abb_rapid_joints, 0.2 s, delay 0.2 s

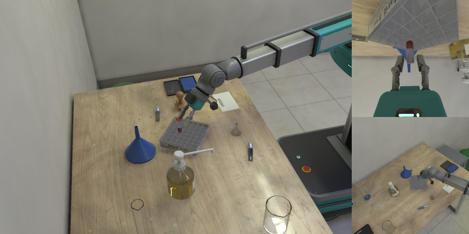R joints -17 157 136 1 -47 -1, 916 270 86, 65 21 -73, -31 95 1, 28. Torso joints 608. Camera 1092 1304 958, -11 -77 -63, -98 20 -6
MoveAbsJ [-17.2,157.4,136.0,0.9,-46.8,-0.8], vmax, fine, tool0;
g_MoveTo 27.9;
Set_torso [608.1];

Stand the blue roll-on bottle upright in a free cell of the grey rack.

MoveAbsJ [-17.4,135.7,114.6,5.9,-37.8,6.7], vmax, fine, tool0;
g_MoveTo 31.9;
Set_torso [609.1];
